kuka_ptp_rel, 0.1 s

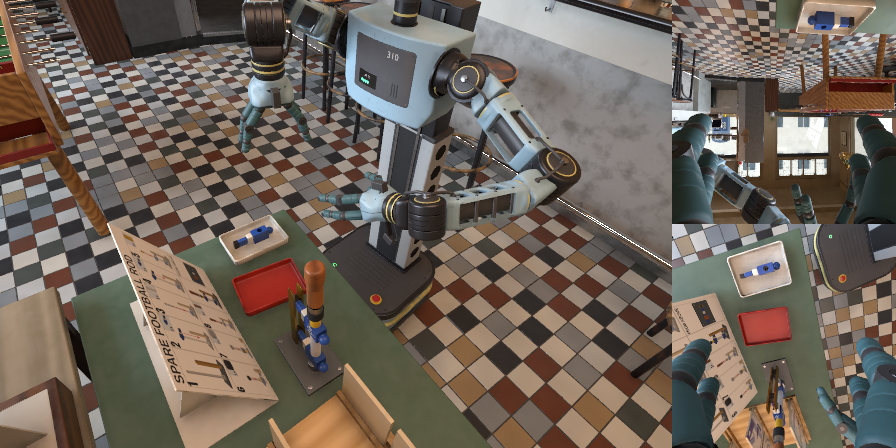R joints 119 -4 -104 53 -58 96 79, 505 47 401, 0 0 -100, -92 40 0, 112, tips 19 -66 131, 19 66 131, -19 66 131, -19 -66 131. L joints 31 70 -33 102 -42 75 10, 427 197 295, -7 -92 -38, 100 -7 0, 112, tips 19 66 131, 19 -66 131, -19 -66 131, -19 66 131. Torso joints 686. Base. Camera 912 639 847, -51 -50 -70, -72 69 3

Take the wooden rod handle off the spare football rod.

R: PTP_REL {A1 -0.18, A2 -0.57, A3 -0.07, A4 -0.86, A5 -0.03, A6 0.18, A7 -0.26}
L: PTP_REL {A1 0.03, A2 -0.14, A3 -0.03, A4 -0.43, A5 0.04, A6 0.28, A7 -0.20}
SET_base({forward 2.1, left 3.5, turn_left 0.00})
